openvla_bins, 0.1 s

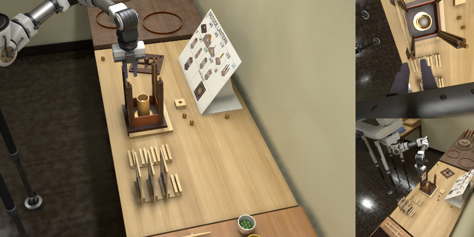R -172 -165 1545, -1 72 69, 97 -15 18, 22. Base. Camera 1275, 2 -71 -70

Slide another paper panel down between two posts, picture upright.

136 139 113 128 128 128 60 128 128 128
